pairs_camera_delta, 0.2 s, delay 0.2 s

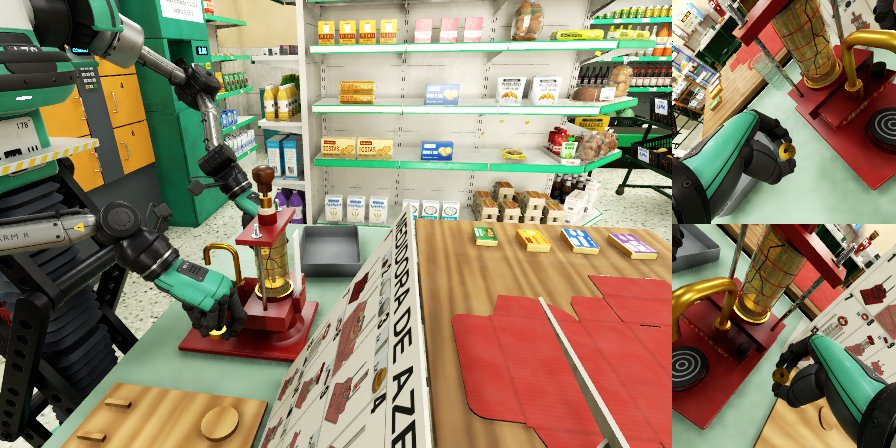R -192 169 602, 1 91 42, 100 -1 1, 20, tips 15 29 124, 23 64 125, 6 64 124, -10 43 56, -22 42 51. L -159 62 836, 0 91 42, -94 -14 31, 20, tips 15 -29 124, 24 -65 125, 7 -64 124, -10 -43 56, -22 -42 51. Camera 1255, -1 -91 -41

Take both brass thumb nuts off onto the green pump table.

R: position x=+0 y=+58 z=+28 rotation rx=+0.0 ry=+0.1 rz=-0.3 grip=-15 thumb thumb_x=+1 thumb_y=+13 thumb_z=-3 index index_x=-1 index_y=-7 index_z=-2 middle middle_x=+1 middle_y=-6 middle_z=-2 ring ring_x=+0 ring_y=+0 ring_z=+0 little little_x=+1 little_y=-1 little_z=+1 | L: position x=+1 y=+60 z=+28 rotation rx=-0.1 ry=+0.2 rz=-0.3 grip=-15 thumb thumb_x=+1 thumb_y=-12 thumb_z=-3 index index_x=-1 index_y=+6 index_z=-2 middle middle_x=+0 middle_y=+3 middle_z=-1 ring ring_x=+0 ring_y=+1 ring_z=+0 little little_x=+1 little_y=+1 little_z=+1
